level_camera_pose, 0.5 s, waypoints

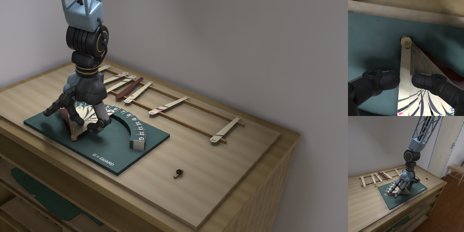R -208 650 971, -7 100 3, -86 -7 51, 16, tips 0 -21 158, 30 121 161, 0 18 160, -30 122 160. Camera 1472, 4 52 85, 100 -7 0
R448663493493600503414493551016t500500500i500500500m500500500r500500500

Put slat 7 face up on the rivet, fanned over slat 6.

R455654498496600505448494585016i500505496r500503497
